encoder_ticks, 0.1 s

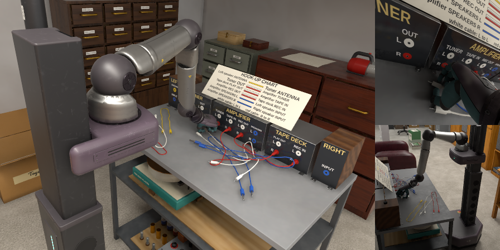R joints -14 80 8 81 36 -36 -4, 655 176 -1, 26 18 -95, 92 -34 19, 9, tips 17 29 106, 18 64 108, 6 44 74, -10 40 66, -22 39 60. Torso joints 820. Base. Camera -328 -666 697, 63 63 -46, 73 -68 6
1883,2953,2140,2973,2460,1634,2004,9,17,29,106,18,64,108,6,44,74,-10,40,66,-22,39,60,820,0,0,2048

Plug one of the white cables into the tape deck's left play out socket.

1888,2952,2138,2958,2484,1684,1984,3,17,34,107,19,59,108,6,44,74,-10,40,66,-21,39,59,820,0,0,2048
